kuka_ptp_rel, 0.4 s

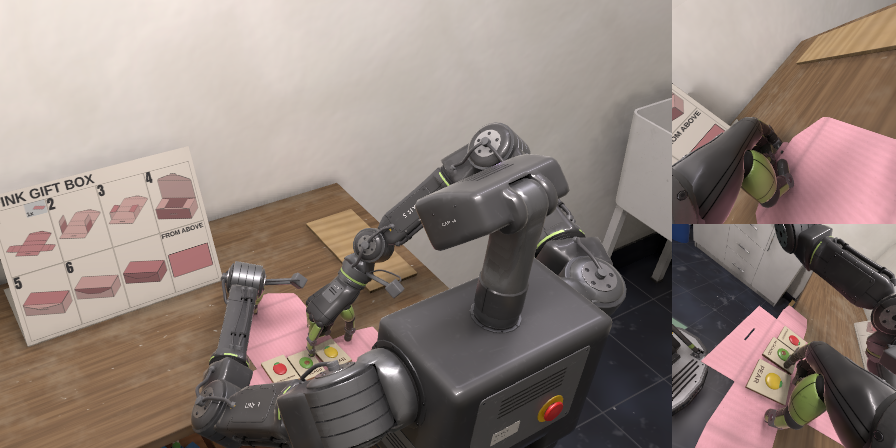R joints 106 16 -140 97 -23 17 112, 422 -12 25, -3 -2 -100, 2 100 -2, 46, tips 15 5 125, 15 88 125, 6 44 74, -10 40 66, -22 39 60. L joints 45 15 -46 73 32 -55 12, 622 53 -1, 12 -6 -99, -88 45 -13, 0, tips 17 -37 102, 18 -61 111, 6 -44 72, -10 -41 64, -21 -40 58. Torso joints 451. Base. Camera -503 637 1166, 66 -46 -60, -54 -84 5

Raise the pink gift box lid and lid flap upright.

R: PTP_REL {A1 -0.16, A2 0.02, A3 0.00, A4 -0.11, A5 -0.04, A6 -0.02, A7 -0.09}
R: GRIP(44.8)
L: PTP_REL {A1 1.45, A2 -0.91, A3 -0.36, A4 -1.53, A5 0.99, A6 -3.04, A7 -0.22}
L: GRIP(0.6)
